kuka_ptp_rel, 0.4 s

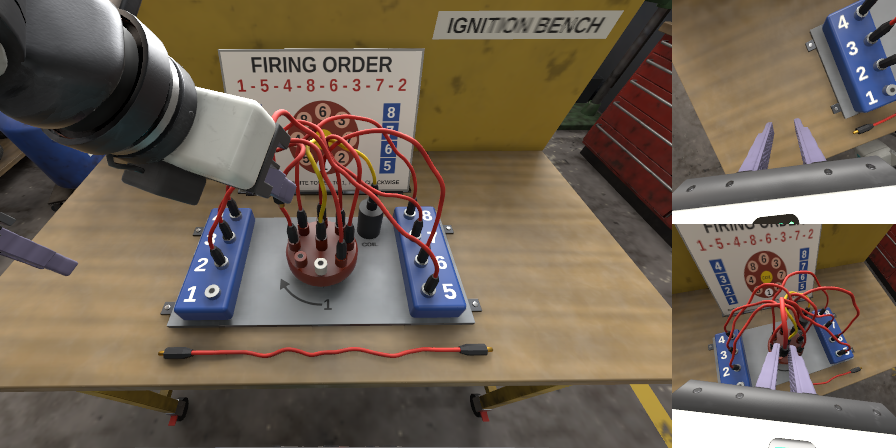R joints 139 -12 -102 94 109 -87 122, 386 71 271, 51 -23 -83, -40 -91 0, 17. L joints 113 94 -108 116 89 -86 8, 377 446 120, 17 -4 -98, -25 -97 0, 39. Torso joints 376. Base. Head 0 50. Camera 146 0 491, 64 0 -77, 0 -100 0

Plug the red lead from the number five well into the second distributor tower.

R: PTP_REL {A1 -13.00, A2 -2.23, A3 -5.17, A4 4.03, A5 -12.79, A6 2.62, A7 9.03}
R: GRIP(0.3)
L: PTP_REL {A1 -0.11, A2 0.25, A3 -0.11, A4 0.15, A5 -0.15, A6 0.24, A7 -0.08}
SET_torso({t1 1.7})
